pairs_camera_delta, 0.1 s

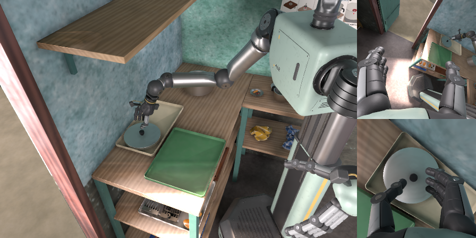R -198 15 1409, -38 70 61, -31 -72 63, 41, tips 0 -31 145, 23 27 147, 0 27 146, -23 28 146. L 246 165 564, -69 32 65, 13 -83 54, 126, tips 0 76 145, 23 -74 147, 0 -74 147, -23 -74 147. Base. Camera 1026, -4 -76 -65

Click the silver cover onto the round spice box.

R: position x=-8 y=+27 z=+9 rotation rx=-0.6 ry=-1.5 rz=-0.6 grip=-1 thumb thumb_x=+0 thumb_y=+1 thumb_z=+0 index index_x=+0 index_y=+0 index_z=+0 middle middle_x=+0 middle_y=+0 middle_z=+0 ring ring_x=+0 ring_y=+0 ring_z=+0 | L: position x=+0 y=+0 z=+0 | base forward=+0 left=+0 turn_left=+0.0
